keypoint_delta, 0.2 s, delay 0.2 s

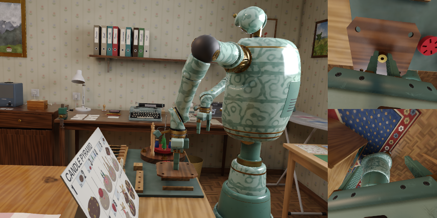R 277 397 1726, -1 100 0, 62 1 78, 110. L 69 392 1048, 0 100 0, 7 0 100, 21. Base. Camera 483, 1 15 99, 100 -5 0

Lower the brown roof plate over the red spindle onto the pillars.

R500500500500500500500500500 L474424562499500479501500521
